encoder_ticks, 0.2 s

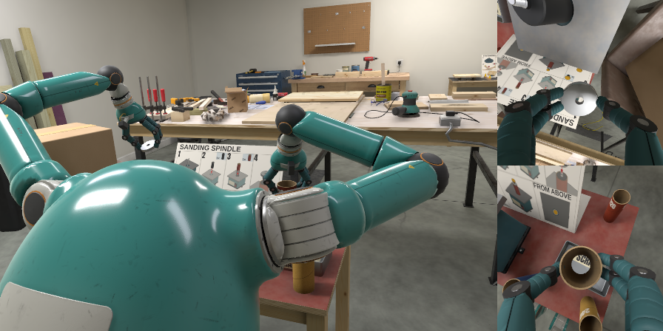R joints 105 62 -45 125 77 -95 147, 506 -88 915, 42 20 -89, 44 -90 0, 46, tips 0 -32 145, 12 32 147, -12 32 147. L joints 13 124 33 92 -62 73 127, 549 385 1014, 40 -11 -91, -20 96 -20, 46, tips 0 32 145, 12 -32 147, -12 -31 147. Torso joints 324. Base. Camera -422 -381 1279, 88 38 -29, 38 -92 -6
3241,2753,1531,3466,2925,970,3720,46,0,-32,145,12,32,147,-12,32,147,2191,3458,2418,3099,1338,2884,3491,46,0,32,145,12,-32,147,-12,-31,147,324,0,0,2048

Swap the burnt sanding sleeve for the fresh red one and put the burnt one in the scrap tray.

3201,2766,1504,3488,2883,1006,3724,31,0,-23,143,12,24,146,-12,24,146,2191,3458,2418,3100,1337,2883,3492,31,0,18,142,12,-20,145,-12,-20,145,324,0,0,2048
